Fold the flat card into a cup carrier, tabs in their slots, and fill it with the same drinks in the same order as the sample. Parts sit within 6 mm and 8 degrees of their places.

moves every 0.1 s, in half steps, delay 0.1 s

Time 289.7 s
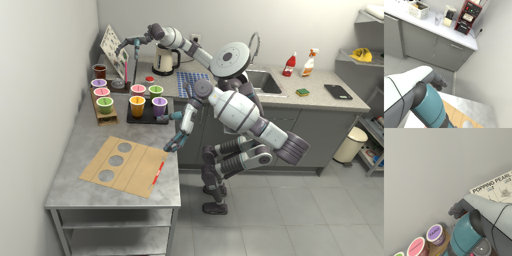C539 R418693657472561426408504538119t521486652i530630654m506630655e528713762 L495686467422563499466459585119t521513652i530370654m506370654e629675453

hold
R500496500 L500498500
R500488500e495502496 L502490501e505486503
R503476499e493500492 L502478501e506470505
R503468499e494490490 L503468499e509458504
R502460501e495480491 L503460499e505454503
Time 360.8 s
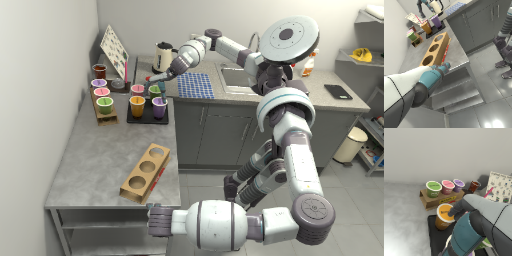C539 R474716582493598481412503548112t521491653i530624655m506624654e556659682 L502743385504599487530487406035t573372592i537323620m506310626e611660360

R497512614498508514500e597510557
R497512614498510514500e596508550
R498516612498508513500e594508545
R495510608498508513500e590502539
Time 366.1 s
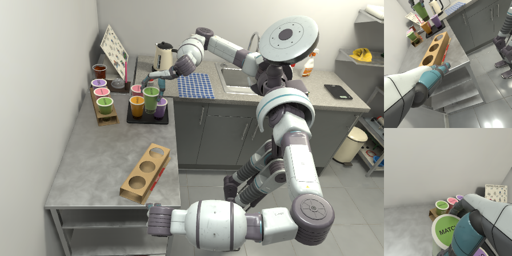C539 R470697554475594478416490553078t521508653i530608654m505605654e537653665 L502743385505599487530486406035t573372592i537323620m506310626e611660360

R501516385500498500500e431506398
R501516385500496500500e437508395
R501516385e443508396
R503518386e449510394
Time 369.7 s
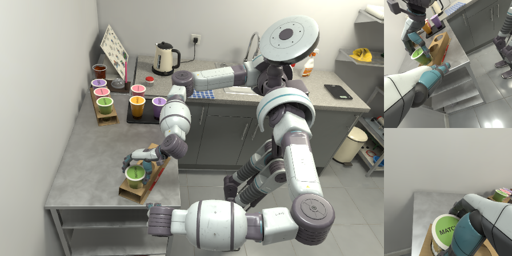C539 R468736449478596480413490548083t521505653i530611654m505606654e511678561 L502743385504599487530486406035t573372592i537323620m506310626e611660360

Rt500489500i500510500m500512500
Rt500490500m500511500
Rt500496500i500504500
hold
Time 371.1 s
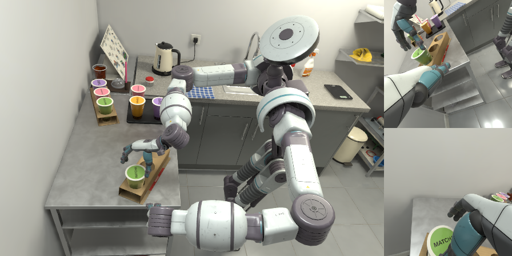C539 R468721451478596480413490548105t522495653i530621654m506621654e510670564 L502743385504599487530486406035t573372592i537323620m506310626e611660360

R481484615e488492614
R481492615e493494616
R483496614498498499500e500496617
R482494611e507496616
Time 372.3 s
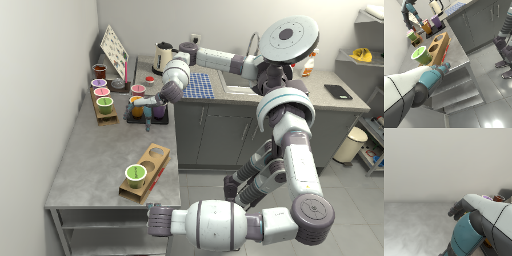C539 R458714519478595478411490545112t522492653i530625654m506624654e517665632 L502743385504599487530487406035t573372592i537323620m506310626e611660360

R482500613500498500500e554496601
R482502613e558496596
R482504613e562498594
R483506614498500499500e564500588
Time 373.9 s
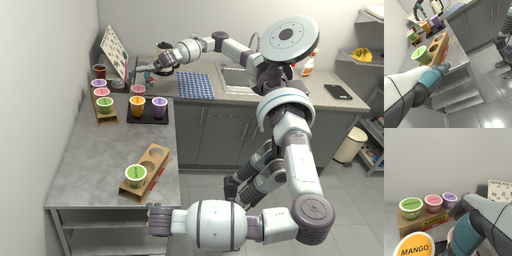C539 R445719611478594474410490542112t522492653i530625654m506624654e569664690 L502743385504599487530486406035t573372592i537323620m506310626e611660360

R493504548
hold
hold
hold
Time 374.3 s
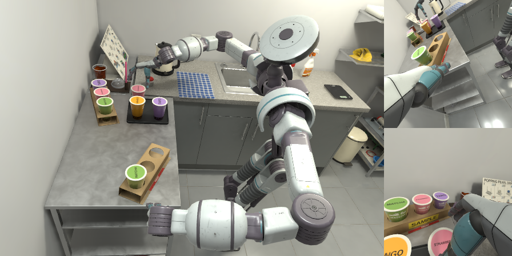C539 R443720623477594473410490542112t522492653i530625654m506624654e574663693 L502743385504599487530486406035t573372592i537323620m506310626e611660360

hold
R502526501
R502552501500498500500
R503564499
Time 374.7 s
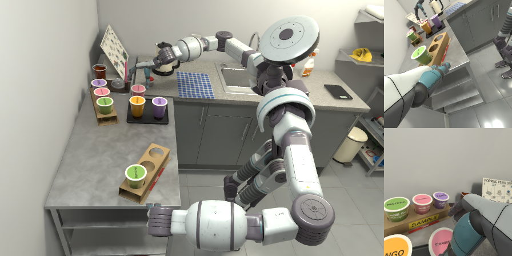C539 R443721622477594473410490542112t522492653i530625654m506624654e574664693 L502743385504599487530486406035t573372592i537323620m506310626e611660360

R500552500t500502500i500497500m500498500
R500544500t500506500i500493500m500495500
R502540501t500509500i500490500m500491500e496506498
R502528501t500510500i500490500m500489500
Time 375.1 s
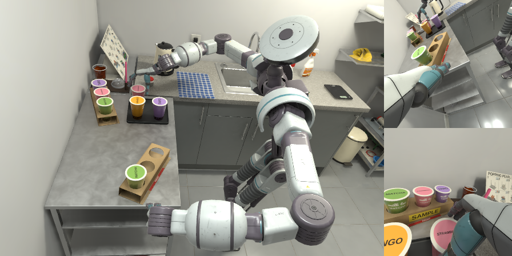C539 R443733622478594473410490541107t522494653i530621654m506622654e574668692 L502743385504599487530486406035t573372592i537323620m506310626e611660360

Rt500511500i500490500m500489500
R500500500t500511500i500498500m500489500
Rt500501500i500498500m500501500
Rt500502501i500496501m500502500
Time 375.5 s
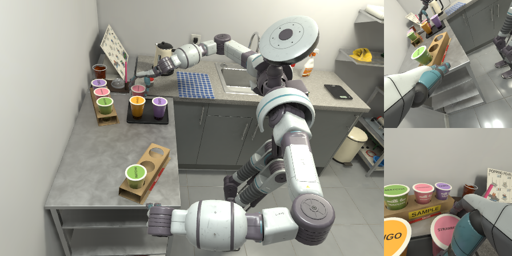C539 R443736622477594473410490541083t522507653i530611654m506609654e573668692 L502743385504599487530486406035t573372592i537323620m506310626e611660360

Rt500507501i500491501m500502500
R500496500t500512501i500490501m500498500
R500478500t500512500
R500452500t501513500i499490500m500496500
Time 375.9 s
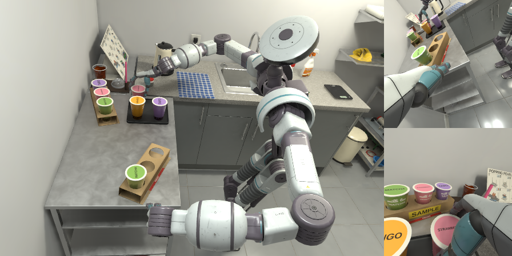C539 R444736622478594473410490541082t521508654i530609655m506610654e573668692 L502743385504599487530486406035t573372592i537323620m506310626e611660360

R498418499
R500394500
R503388499e505462504
R501390498e503460504
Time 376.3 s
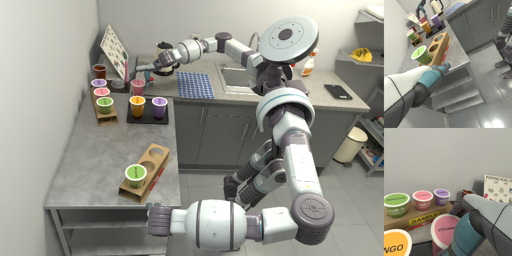C539 R443723622477594473410490542079t521508654i529609654m506607654e574665693 L502743385504599487530486406035t573372592i537323620m506310626e611660360

R502396490e496464498
R506402478e489470495
R514422447e476476486
R523452415e461486479
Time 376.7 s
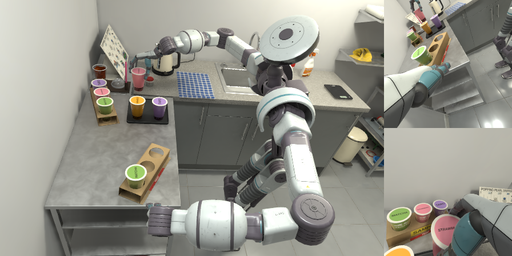C539 R444701620477594473410490542079t521508654i529609654m506607654e574657693 L502743385504599487530486406035t573372592i537323620m506310626e611660360

R527474393e451490472
R527494387e445496467
R527500387e439498460
R527500387e438496457
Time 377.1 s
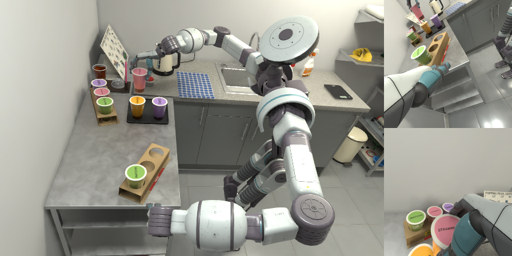C539 R449695601477594473410490542079t521508654i529609654m506607654e566655689 L502743385505599487530486406035t573372592i537323620m506310626e611660360

R529502388e436498454
R529498388e434496448
R530500386t503512500e430496442
R530498386e429496435
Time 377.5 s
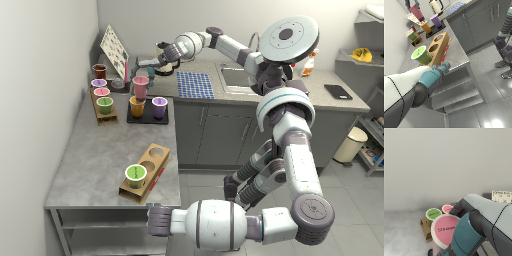C539 R454696578477594473410490542079t521508654i529609654m506607654e553655680 L502743385505599487530486406035t573372592i537323620m506310626e611660360

R529502388e429498431
R528506389e430500424
R528512389e431502421
R528516389e434504415
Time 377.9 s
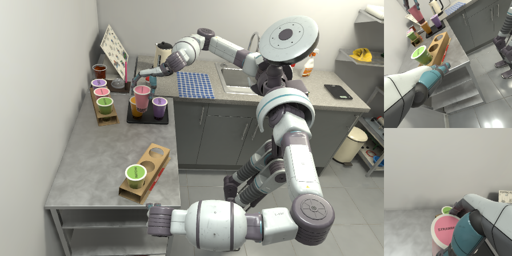C539 R459697555477594473410490542079t522508654i529609654m506606654e538655666 L502743385505599487530486406035t573372592i537323620m506310626e611660360

R528520389e437508410
R528524389e440510407
R530524390e443512400
R530522390e448512400
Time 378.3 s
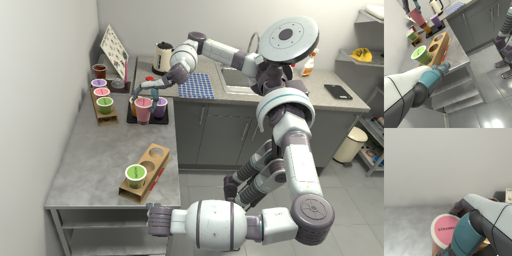C539 R464701532477594473410490542079t522508654i529609654m506606654e525657649 L502743385505599487530486406035t573372592i537323620m506310626e611660360

R527522391e452512395
R527524391e458514393
R528522389e462514389
R528522389e467514387
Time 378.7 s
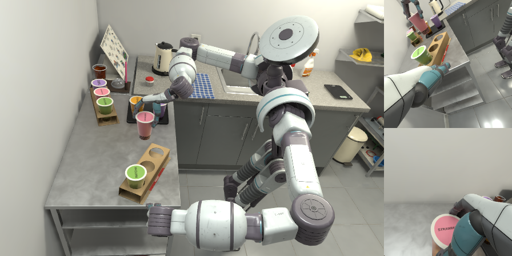C539 R470707510478594473410490542079t522508654i529609654m506606654e515659628 L502743385505599487530486406035t573372592i537323620m506310626e611660360

R529522392e474516388
R529522392t500512500e480516389
R527520398e486516394
R523518409e490514404
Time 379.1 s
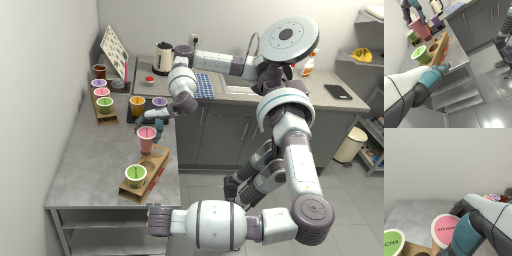C539 R475712487478594473410490542079t522508654i529609654m506606654e509663605 L502743385505599487530486406035t573372592i537323620m506310626e611660360

R515510445
R507502481
hold
hold
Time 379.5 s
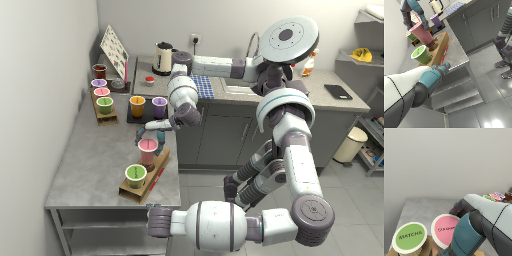C539 R478715474478594474410490542079t521508654i529609654m506606654e507665592 L502743384505599487530486406035t573372592i537323620m506310626e611660360

hold
hold
R497518496502500501500
R495540497504500500500
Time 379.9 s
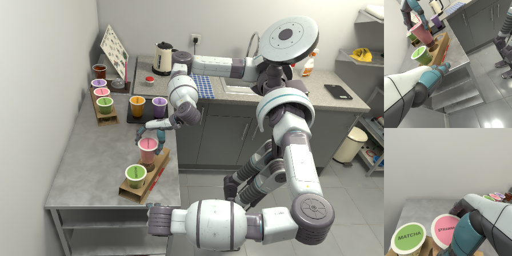C539 R478715475478594473410490542079t521508654i529609654m506606654e507665592 L502743385504599487530486406035t573372592i537323620m506310626e611660360

R496560498t502512500e502528490
R497560501e504528495
R499560502e504530497
R502556501e504530497
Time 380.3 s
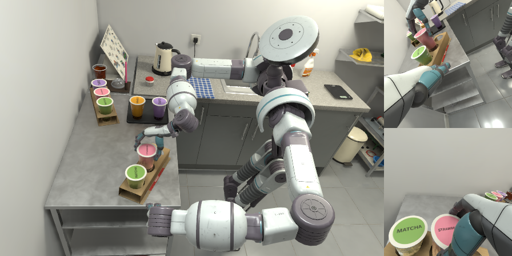C539 R477725474478594475410489541079t521508654i529609654m506606654e508670591 L502743385504599487530486406035t573372592i537323620m506310626e611660360

R502544501e504524497
R500530500t502509500i500493500e503514499
R500520500t501503500i500497500
R502512501t499500500i500501500m500501500
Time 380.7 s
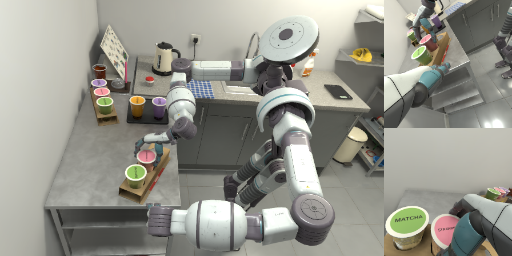C539 R477735474478594475410489541079t521508654i529609654m506606654e508675591 L502743385504599487530486406035t573372592i537323620m506310626e611660360

Rt500499500
Rt500499500i500501500m500502500
Rt500499500m500502500
Rt500497500i500502500m500504500
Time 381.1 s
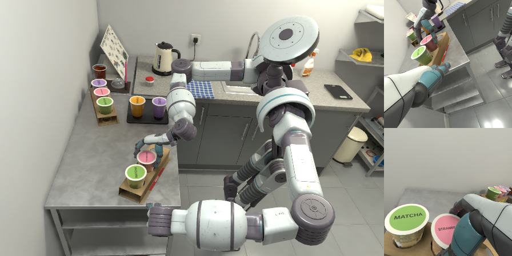C539 R477737474478594475410490541083t521506654i530612654m506608654e509676591 L502743385504599487530486406035t573372592i537323620m506310626e611660360

Rt500492500i500506500m500509500
Rt500489500i500510500m500511500
Rt500492500i500509500
Ri500503501
hold
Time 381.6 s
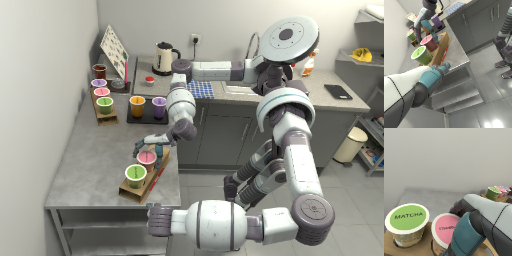C539 R477737474478594475410490541104t521496654i530621654m506619655e509676591 L502743385504599487530486406035t573372592i537323620m506310626e611660360

R500498500i500498500
R500496500
R500482500
R500462500t500499500i500502500m500502500
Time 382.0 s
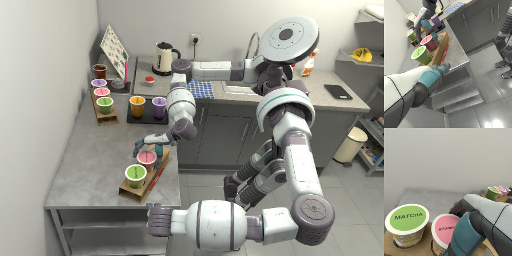C539 R477736474478594475410490541104t521495654i530620654m506620654e508676591 L502743385504599487530486406035t573372592i537323620m506310626e611660360

R499432506t500496500i500504500m500505500e497462507
R499410515m500504500e496446518
R500416547e497450547
R502446583e504468584
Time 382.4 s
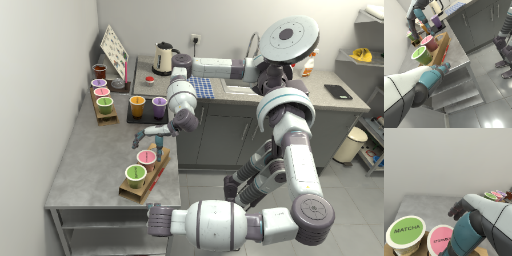C539 R477724476477594475410489541112t521492653i530624654m506624655e508669592 L502743385504599487530486406035t573372592i537323620m506310626e611660360

R501476609500498500500e512484610
R500482617500498500500e521486619
R501492620501498498500e526490621
R502490616e534488620
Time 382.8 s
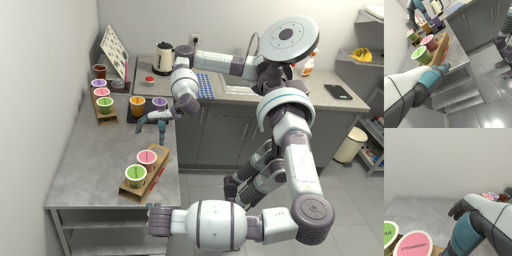C539 R478716498477594474409489540112t521492653i530624654m506624654e510664612 L502743385504599487530487406035t573372592i537323620m506310626e611660360

R503494614501498498500e541490619
R503492614e550488619
R501498618e557492618
R501500618501498498500e564494617
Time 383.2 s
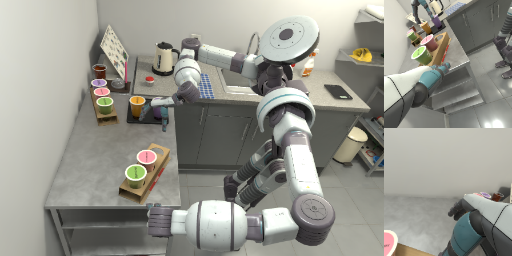C539 R479715521478594474409489539112t521492653i530624654m506624654e519662637 L502743385504599487530487406035t573372592i537323620m506310626e611660360

R501504618e570496613
R502504616503498499500e576496609
R502504616e584496607
R502508616e591496601
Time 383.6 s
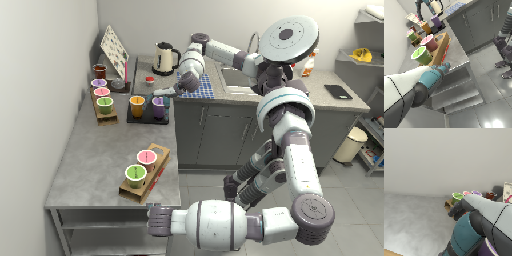C539 R479715545479594475408489538112t521492653i530624654m506624654e533661660 L502743385504599487530487406035t573372592i537323620m506310626e611660360

R502512616501498498500e598500597
R500512615e601498590
R500514615e605500586
R501512614500498500500e610498577
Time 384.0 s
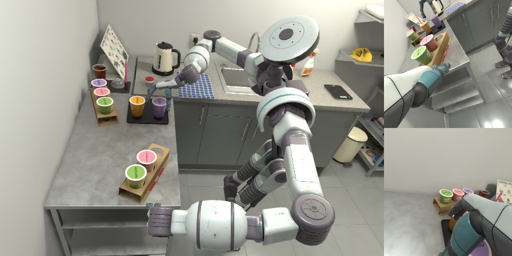C539 R480718569480595475407490537112t521492653i530624654m506624654e553661680 L502743385504599487530487406035t573372592i537323620m506310626e611660360

R503512610e608498567
R501512605e599496556
R501508573
R500502533500500500500
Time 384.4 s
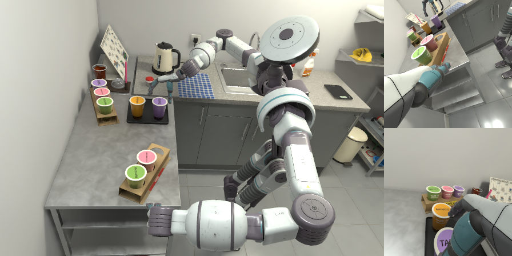C539 R481720591480595475407490536112t521492653i530624654m506624654e574660693 L502743385504599487530487406035t573372592i537323620m506310626e611660360

hold
hold
hold
hold
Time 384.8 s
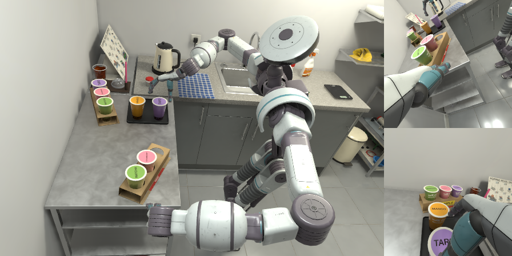C539 R481720593480595475407490535112t521492653i530624654m506624654e579660695 L502743385504599487530486406035t573372592i537323620m506310626e611660360

R502526501
R500552500
R498562499
R498550499i500497500m500498500
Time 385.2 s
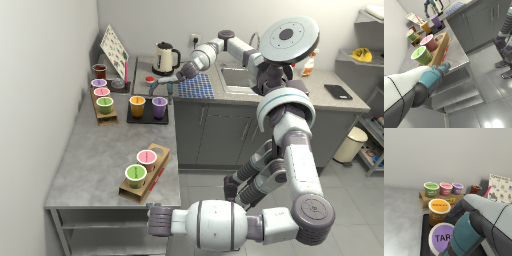C539 R481727593480595475407490535112t521492653i530624654m506624654e578662695 L502743385504599487530486406035t573372592i537323620m506310626e611660360

R500544500t500504500i500494500m500495500
R503542499t500507500i500491500m500491500e496510498
R503528499t500510500i500490500m500490500
R500510500t500510499i500490500m500489500
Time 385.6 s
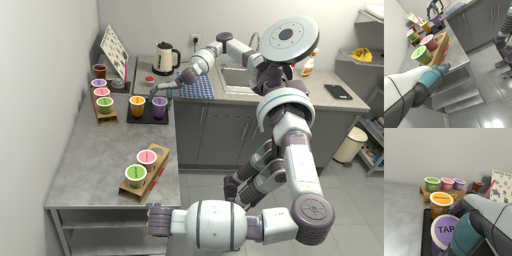C539 R481736593480595475407490535100t521497654i530616654m506617654e577666694 L502743385504599487530486406035t573372592i537323620m506310626e611660360

Rt500510499i501500500m500489500
Rt500510500i500502500m500495500
Rt500505500m500495500
Ri500495500m499500500
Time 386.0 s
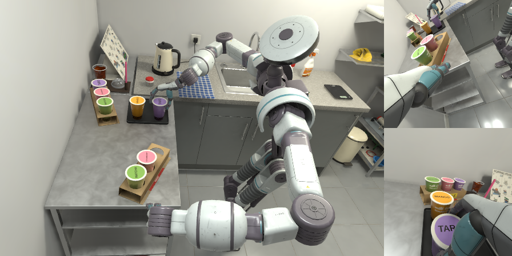C539 R481736593480595475407490535082t521508653i530614654m506607654e577666694 L502743385504599487530486406035t573372592i537323620m506310626e611660360

R499496502t500507501i500490501m500498500
R499476502t501513500i500488500m500497499
R498452499t501514500
R500424491t501515499i500491500m500496499
R504412478m500496500
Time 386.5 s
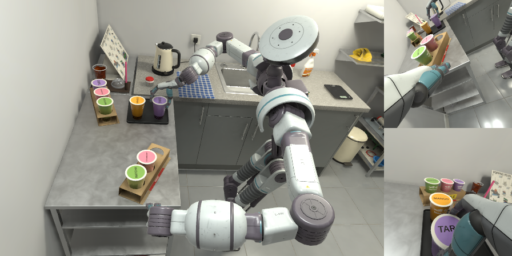C539 R480732593480595475407490536078t521509653i530609654m506605654e578665694 L502743385504599487530486406035t573372592i537323620m506310626e611660360

R505420447e458472480
R506440417t502514500e427476463
R506458394e404484445
R506470385e394492434
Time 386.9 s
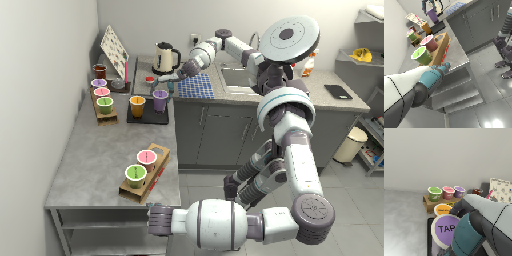C539 R481717584480595475407490536078t520509653i530609654m506605654e570660691 L502743385504599487530486406035t573372592i537323620m506310626e611660360

R507474384e394492425
R510478385e396492417
R510480385e402492409
R509486384e405496402
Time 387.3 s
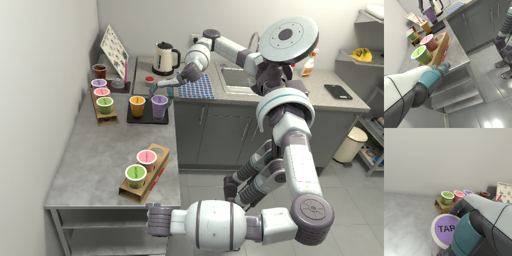C539 R482712560480595475407490536078t521509653i530609654m506605654e549658676 L502743385505599487530486406035t573372592i537323620m506310626e611660360

R507490384e409498397
R509500383e415502391
R509504383e421504387
R509502384e431504385
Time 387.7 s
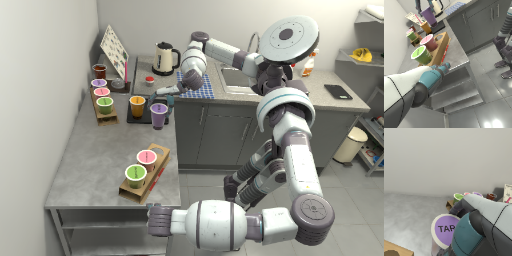C539 R484711537480595475407490536078t521509653i530609654m506605654e530659656 L502744385505599487530486406035t573372592i537323620m506310626e611661360

R510508385e439510382
R509510387e448512382
R508510391e456510388
R508510404e466510400
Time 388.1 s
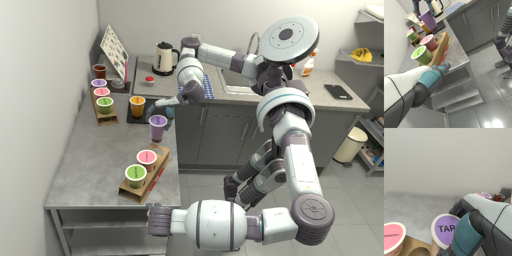C539 R485712513480595475407490536078t521509653i530609654m506605654e516660632 L502743385505599487530486406035t573372592i537323620m506310626e611660360

R506504441e481506438
R503498479e495502478
R501496503e502500501
Re500498504
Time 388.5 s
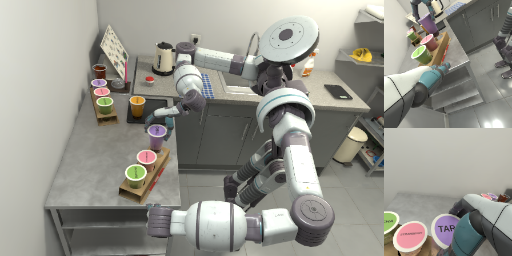C539 R486714499480595475407490536078t521509653i530609654m506605654e511662618 L502743384505599487530486406035t573372592i537323620m506310626e611660360

hold
hold
hold
hold
